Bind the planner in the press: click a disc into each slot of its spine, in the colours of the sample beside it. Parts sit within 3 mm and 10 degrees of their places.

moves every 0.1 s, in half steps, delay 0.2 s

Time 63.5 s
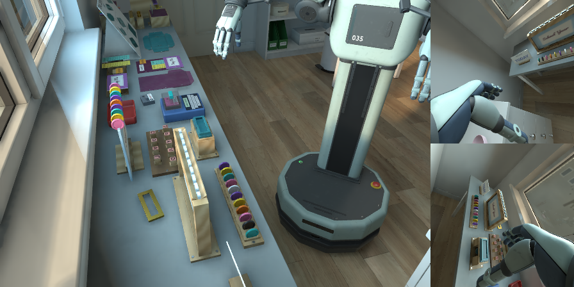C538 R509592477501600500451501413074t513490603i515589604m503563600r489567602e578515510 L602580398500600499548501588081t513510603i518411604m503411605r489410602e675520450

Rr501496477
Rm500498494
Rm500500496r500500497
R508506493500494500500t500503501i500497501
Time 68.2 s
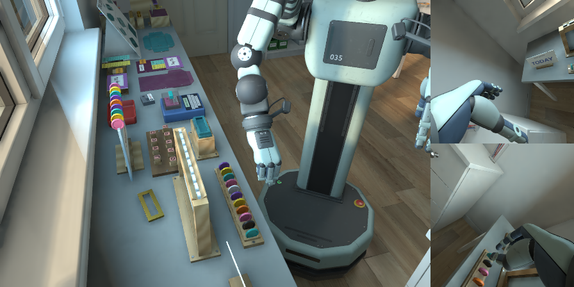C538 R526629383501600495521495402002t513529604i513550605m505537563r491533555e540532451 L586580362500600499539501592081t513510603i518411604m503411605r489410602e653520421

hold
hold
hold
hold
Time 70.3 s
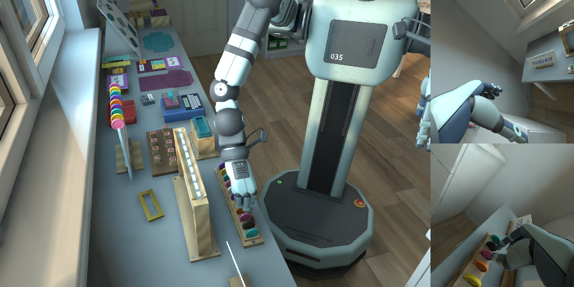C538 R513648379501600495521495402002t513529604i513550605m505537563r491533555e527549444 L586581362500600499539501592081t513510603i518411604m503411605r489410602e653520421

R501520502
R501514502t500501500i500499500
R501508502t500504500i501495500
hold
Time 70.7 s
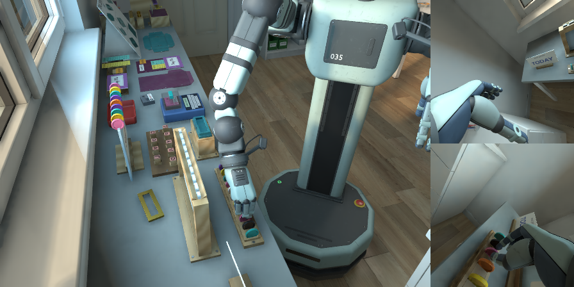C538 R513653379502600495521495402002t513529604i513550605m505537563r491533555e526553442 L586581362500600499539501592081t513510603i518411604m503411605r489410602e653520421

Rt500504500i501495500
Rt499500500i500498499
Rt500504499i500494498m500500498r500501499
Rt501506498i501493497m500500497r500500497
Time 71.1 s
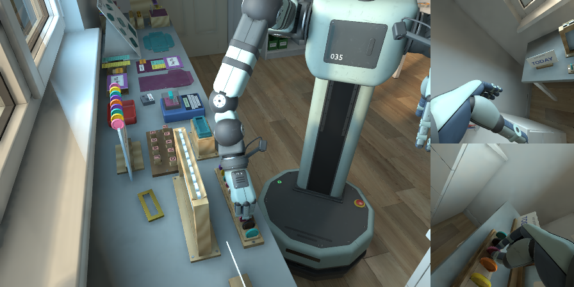C538 R513654379501600495521495402000t513531604i514546606m505537563r491533555e526554442 L586581362500600499539501592081t513510603i518411604m503411605r489410602e653520421

R501496502t501508498i501493498
R501484502m500500497r500500498
R501468502m500500497r500500498
R500444500r500500498
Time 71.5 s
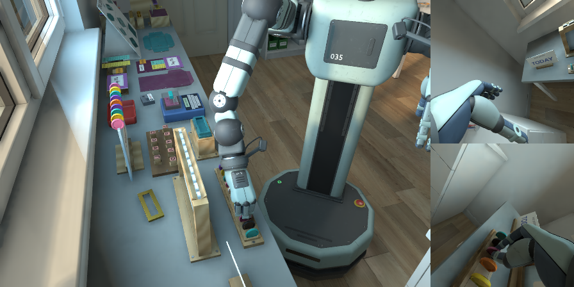C538 R513654379501600495520495402000t513531604i514545605m505537560r491534553e526554442 L586581362500600499539501592081t513510603i518411604m503411605r489410602e653520421

R497422499m500500497r500500498
R494406496
R493400492m500500497r500501498
R489400487
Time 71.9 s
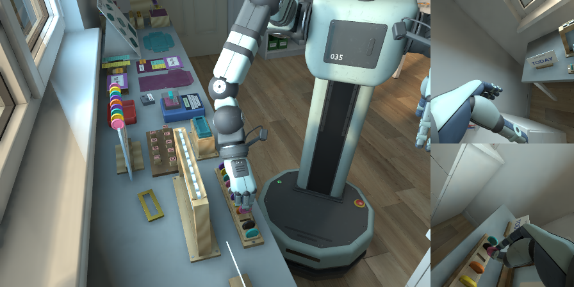C538 R513643378501600495521495402000t513532605i514545606m505537557r491534551e527546445 L586581362500600499539501592081t513510603i518411604m503411605r489410602e653520421

R486400484
R480402479
R474408475m500501500r500501499
R457420473
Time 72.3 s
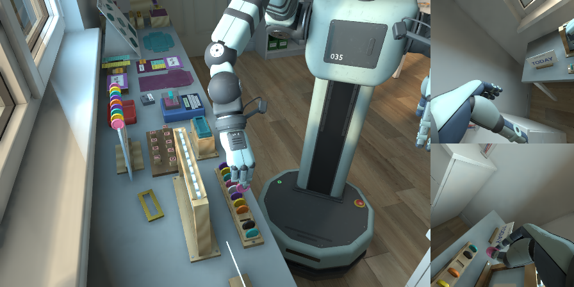C538 R511622375502600495520495402000t513532605i514545606m505537555r491535549e529536451 L586581362500600499539501592081t513510603i518411604m503411605r489410602e653520421

R440436472
R425468473
R419498475
R435516482
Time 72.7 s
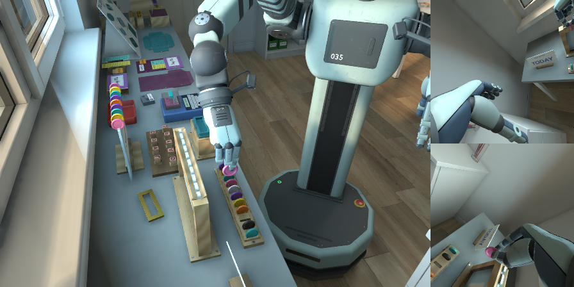C538 R502605369502600495520495402000t513532605i514545606m505538554r491535548e523536454 L586581362500600499539501592081t513510603i518411604m503411605r489410602e653520421

R457520492
R482512498
R498502501499500503500
hold
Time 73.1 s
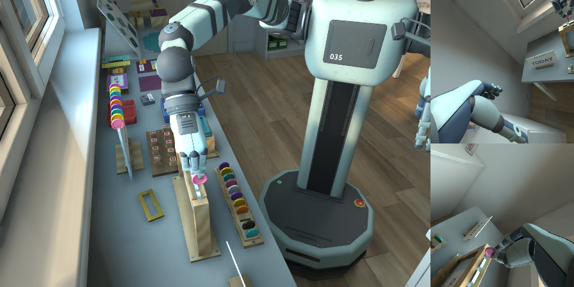C538 R487607365502600496520495402000t513532605i514545606m505538555r491536548e512548452 L585581362500600499539501592081t513510603i518411604m503411605r489410602e653520421

hold
hold
hold
hold
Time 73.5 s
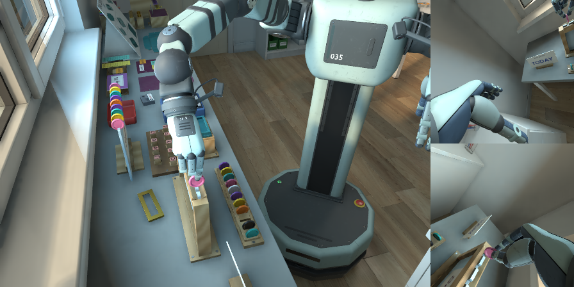C538 R487608365501600495520495402000t513532605i514545606m505538555r491536548e512549452 L586581362500600499539501592081t513510603i518411604m503411605r489410602e653520421

R505498502
hold
hold
hold
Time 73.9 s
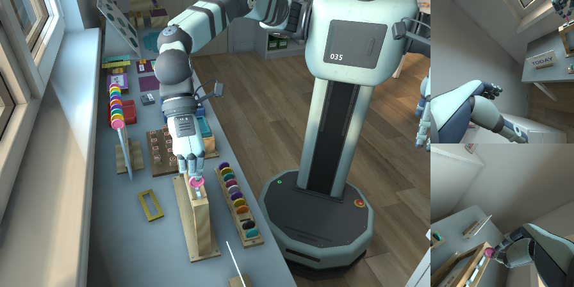C538 R487608365501600495520495402000t513532605i514545606m505538555r491536548e512549452 L586581362500600499539501592081t513510603i518411604m503411605r489410602e653520421

R503504501507508502500t501510496i502490496m500500499
R504508501514514504500t501511496i502489496
R506512500511510502500t501512496i502488496r500501499
R503514503m500500499
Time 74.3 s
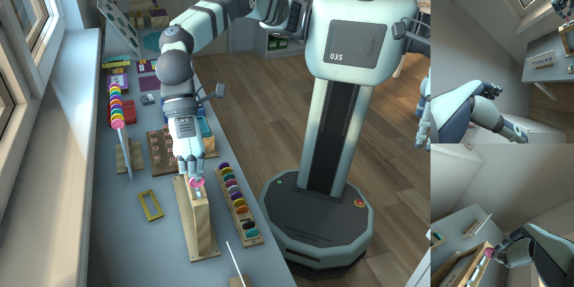C538 R487609365500600499517499401000t513532604i514545606m505538554r491536548e513549451 L586581362500600499539501592081t513510603i518411604m503411605r489410602e653520421

R501516504
R500520506t502511496i502487495
R498526507
R496530508
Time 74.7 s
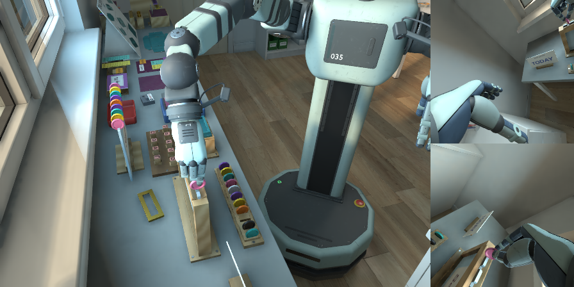C538 R488610364499600502514502401000t512534604i514546606m505538553r491536547e514550450 L586580362500600499539501592081t513510603i518411604m503411605r489410602e653520421

R498524507
hold
hold
hold
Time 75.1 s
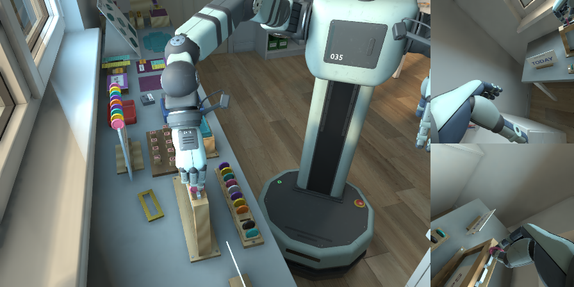C538 R488614365499600502514502401000t512534604i515546606m505538553r491536547e514551449 L586581362500600499539501592081t513510603i518411604m503411605r489410602e653520421

R500508506
R500510506
R498510507t503510497
R498510505
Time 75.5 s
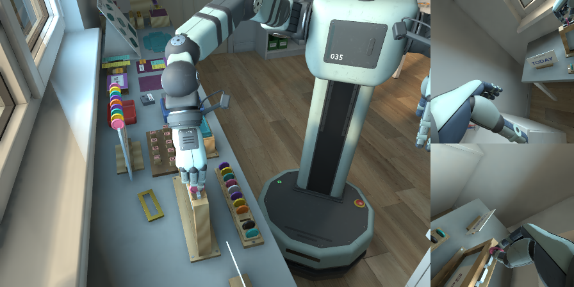C538 R488614365499600502514502401000t512534604i515546606m505538553r491536547e515551449 L586581362500600499539501592081t513510603i518411604m503411605r489410602e653520421

hold
hold
R499496504
R501486502t504509497i501489496
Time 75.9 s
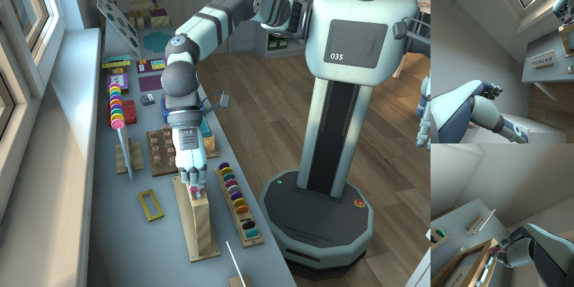C538 R488614365499600502514502401000t512533604i515545606m505538553r491536547e514551449 L586581362500600499539501592081t513510603i518411604m503411605r489410602e653520421

R501486502t504508497
Ri500490496
Ri500491496
Rt503508497i501492497
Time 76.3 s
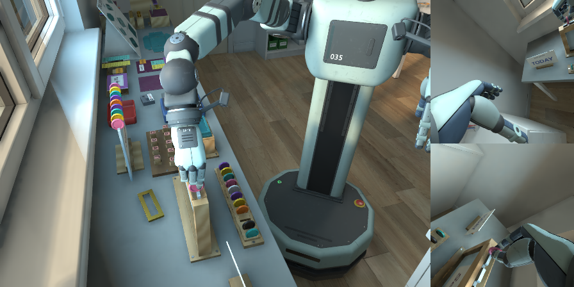C538 R487613365500600502514502401000t513532604i515545606m505538553r491536547e514550450 L585581362500600499539501592081t513510603i518411604m503411605r489410602e653520421

hold
hold
R501498504500504500500
R500498506500506500500t501505499i500494498
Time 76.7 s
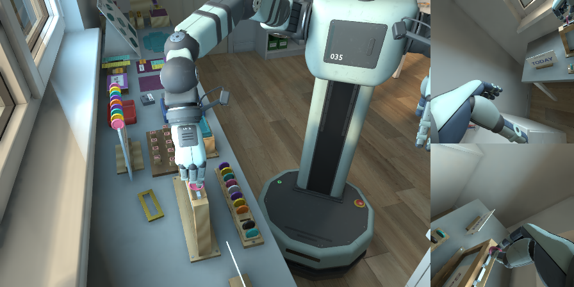C538 R487612365499600502514502401000t514533604i514546606m505538553r491536547e515550450 L586581362500600499539501592081t513510603i518411604m503411605r489410602e653520421

Rt500502499i500498499
Rt500499500i500501500
hold
Rt500499500i500501500
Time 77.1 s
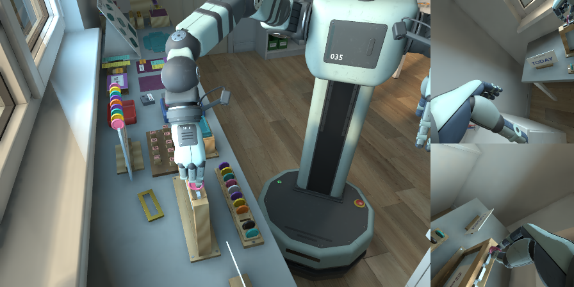C538 R487612365500600502511502401000t513532604i514546606m505538553r491536547e515549450 L586581362500600499539501592081t513510603i518411604m503411605r489410602e653520421

Ri500501500
Rt501497500i500503500
Rt501496500i500504500
Rt500497500i499504500m500500501r500499501
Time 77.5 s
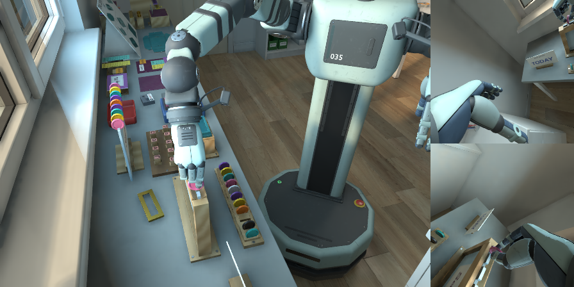C538 R487612365500600502511502401000t513530604i514548606m505538553r491536547e515549450 L586581362500600499539501592081t513510603i518411604m503411605r489410602e653520421

Rm500500503r500499504
Rm500500504
Rt499500500m500499507r500499505
R501496504m500499505r500499504
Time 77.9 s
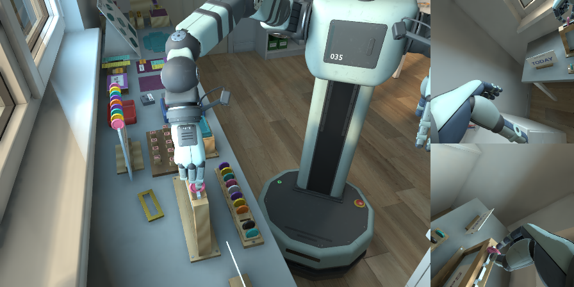C538 R487612365500600502511502401005t514527604i513552606m505538555r491535549e515549450 L586581362500600499539501592081t513510603i518411604m503411605r489410602e653520421

R501490504m500500503r500499504
R503484503i500500499m500500502
R504480499496494499500
R504480494491490499500
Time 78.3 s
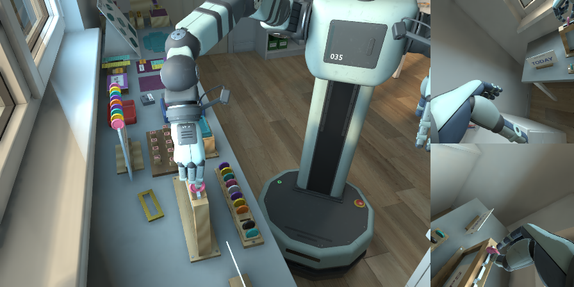C538 R487611365500600502511503401005t513527604i513552606m505537560r491534554e515549450 L586581362500600499539501592081t513510603i518411604m503411605r489410602e653520421

R505490490490488497500m500500501
R506498485490488497500
R503502490494492500500
hold
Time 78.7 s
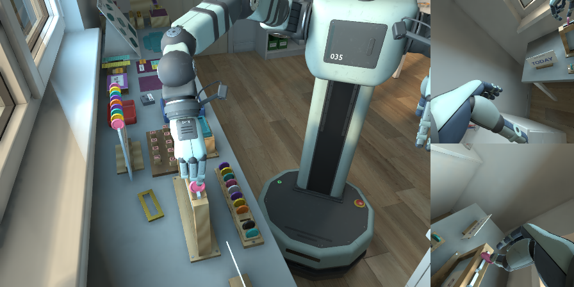C538 R488609363501600497519497402005t513527604i513552605m506537562r491534555e513550451 L586581362500600499539501592081t513510603i518411604m503411605r489410602e653520421

hold
hold
hold
hold
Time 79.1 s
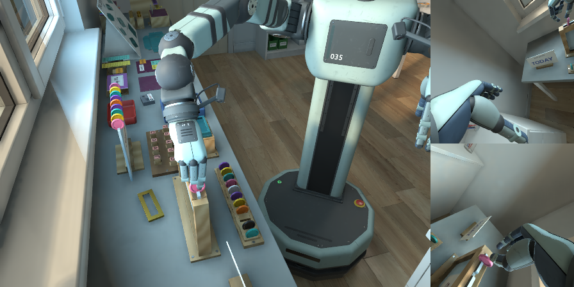C538 R488609362501600495521495402005t513527604i513552605m506537562r491534555e512553450 L586581362500600499539501592081t513510603i518411604m503411605r489410602e653520421

R500500506
R499502511
R501506508
R502508506
R503508501
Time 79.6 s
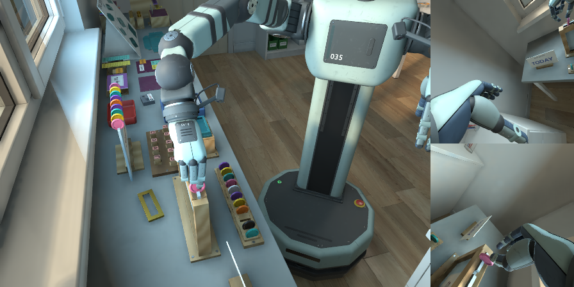C538 R488609363501600495521495402005t513527604i513552605m506537562r491534555e512552451 L586581362500600499539501592081t513510603i518411604m503411605r489410602e653520421

R504506499t500499500
hold
R502508499
R501514504t500498501
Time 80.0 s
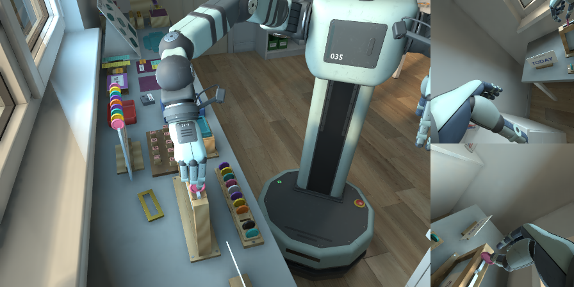C538 R488610363501600495521495402004t513528604i513552605m506537562r491534555e512552450 L586580362500600499539501592081t513510603i518411604m503411605r489410602e653520421

R500518506
R500520506t500497501
hold
Rt501494502
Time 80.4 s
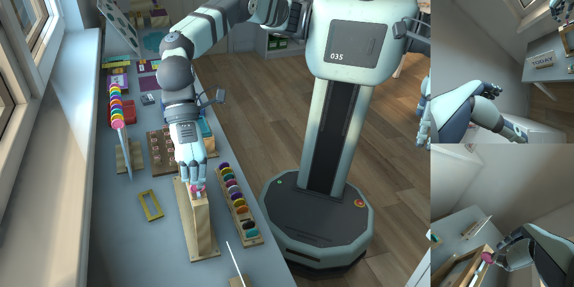C538 R488610363500600494521494402002t512530604i513552605m506537562r491534555e512552450 L586580362500600499539501592081t513510603i518411604m503411605r489410602e653520421

hold
R501514504t501493502
R506496506t501493502
R516472509t501495501
R541456522t501501500i500499500
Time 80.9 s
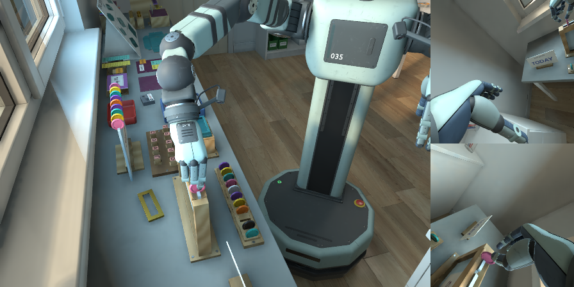C538 R488610363500600495521495402002t512530604i513552605m506537562r491534555e512552450 L586581362500600499539501592081t513510603i518411604m503411605r489410602e653520421

R568456538t501509498i501495499m500500499r500500499
R581486550t500503500i500500501m500500501r500500501
R575524557t500501500i500501500
R553558556t499504499i500497499m500500499r500500499
